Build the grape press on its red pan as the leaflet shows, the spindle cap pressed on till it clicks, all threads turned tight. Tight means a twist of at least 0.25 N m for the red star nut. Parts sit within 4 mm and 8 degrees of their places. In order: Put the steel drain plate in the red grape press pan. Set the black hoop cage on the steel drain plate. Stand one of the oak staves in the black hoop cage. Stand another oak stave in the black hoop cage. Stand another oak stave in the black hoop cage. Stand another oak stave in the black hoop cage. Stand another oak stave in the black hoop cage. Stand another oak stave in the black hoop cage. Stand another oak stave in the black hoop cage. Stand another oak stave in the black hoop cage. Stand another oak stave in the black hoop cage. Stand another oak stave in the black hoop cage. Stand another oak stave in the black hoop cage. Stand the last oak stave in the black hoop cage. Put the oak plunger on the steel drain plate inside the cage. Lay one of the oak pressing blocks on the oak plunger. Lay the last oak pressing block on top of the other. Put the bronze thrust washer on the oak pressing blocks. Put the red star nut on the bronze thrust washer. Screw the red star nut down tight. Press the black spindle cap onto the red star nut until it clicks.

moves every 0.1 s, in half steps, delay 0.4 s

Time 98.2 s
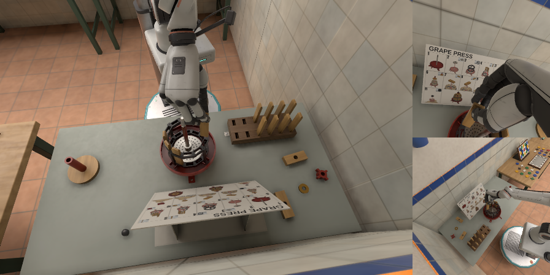C562 R495616331525597496480501402006t521551676i534578678m509579677r486560580l469559572e458527463

R462490462498474500500
R475494477498482500500
hold
hold
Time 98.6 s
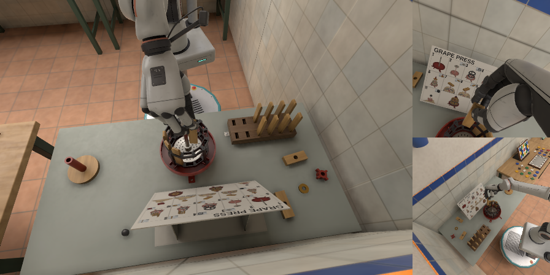C562 R486614323526597502502501400006t521551676i534578678m509579677r486560580l469559572e457528453

hold
hold
R500524502498500500500
R502546502496500500500
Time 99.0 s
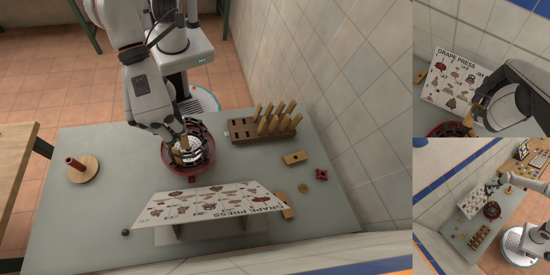C562 R482612319526597504513501401006t521551676i534578678m509579677r486560580l469559572e456529449

R502554502
R500548502498500500500
R500546502
R500550500
